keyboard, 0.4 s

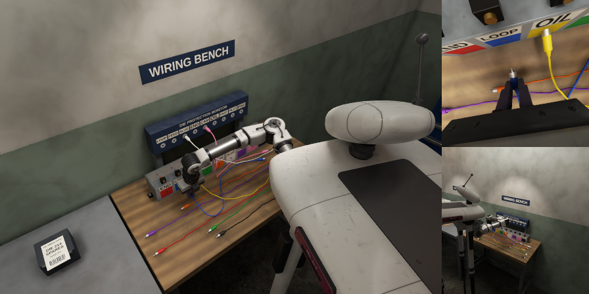R -142 960 796, -10 99 14, 80 0 60, 13. Base. Camera 1872, 0 65 76, 100 1 0

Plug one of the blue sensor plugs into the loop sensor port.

> a23 f4 w30 x13
